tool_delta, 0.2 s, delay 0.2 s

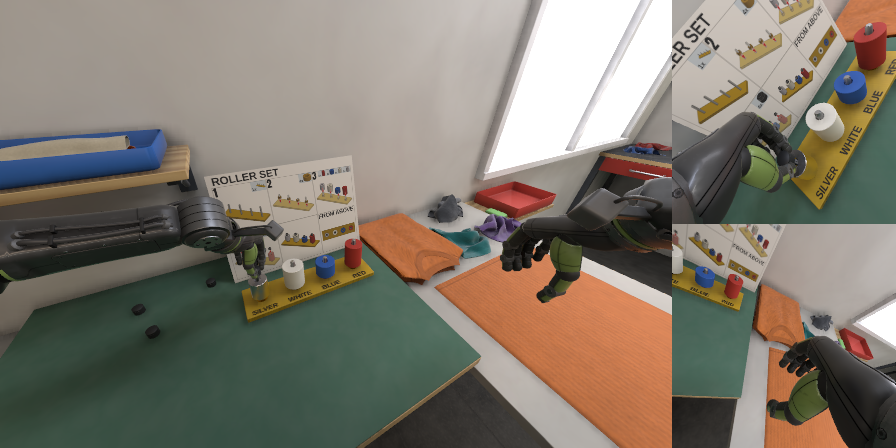R 300 263 267, 0 100 -1, -8 1 100, 49, tips 14 15 124, 21 79 125, 4 79 125, -13 80 122, -28 81 110. L -188 381 413, 0 100 1, -1 1 -100, 15, tips 15 -33 124, 21 -61 125, 4 -64 125, -13 -58 121, -28 -60 109. Base. Head 0 32. Camera 494, 0 52 85, 100 0 0

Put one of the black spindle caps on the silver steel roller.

R500500500500500500501t500500500i500500500m500500500r500500500l500500500 L501500503500500500486t502475490i499515495m500511495r500501500l500500500 B500500500 E501500
